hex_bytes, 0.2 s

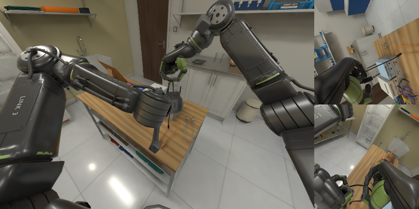R 48 189 368, -10 98 -16, -86 -1 51, 0, tips 18 35 107, 21 48 108, 6 45 64, -10 43 57, -22 42 52. L 28 279 340, -31 51 80, -95 -20 -24, 10, tips 17 -28 107, 18 -62 108, 6 -43 69, -10 -40 61, -21 -40 55. Base. Head 16 39. Camera 627, 0 63 77, 100 0 0

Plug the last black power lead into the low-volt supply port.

800800800800800800FE6800800800800800800800800800800800800800800800800800800800800800DA78007CF7FA80181480880080082D80080D81580181980F800800800800800
